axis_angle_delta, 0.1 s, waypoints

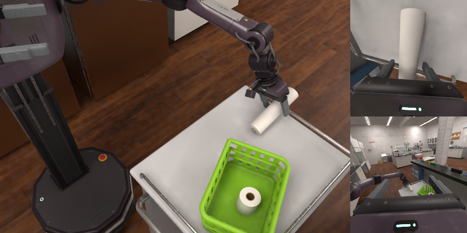R 362 12 1459, 43 90 -7, 90 -43 -1, 110. L 593 603 966, 38 19 -91, -93 9 -37, 77. Camera 890 -128 1818, -46 41 -79, 67 75 0

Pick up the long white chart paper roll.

right position: 0.0 0.0 0.0; rotation: 0.71 -0.70 0.02 0.1
left position: 0.1 0.0 -0.2; rotation: 0.89 0.00 -0.47 0.2; gripper: 3.7
